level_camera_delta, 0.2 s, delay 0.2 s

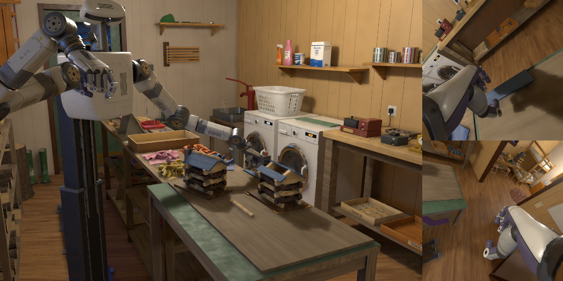R -315 133 1068, 0 100 0, 90 0 -43, 28, tips 16 17 107, 16 77 108, 6 44 74, -10 40 66, -21 39 59. L 234 644 2007, 0 100 0, -90 0 -43, 28, tips 16 -17 107, 16 -77 107, 6 -44 74, -10 -40 66, -21 -39 60. Base. Camera 685, 0 23 97, 100 0 0

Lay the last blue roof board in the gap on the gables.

R500500500500500500499t500500500i500500499m500500499r500500500l500500500 L499506500500500500499t500500500i500500500m500500500r500500500l500500500 B500500500
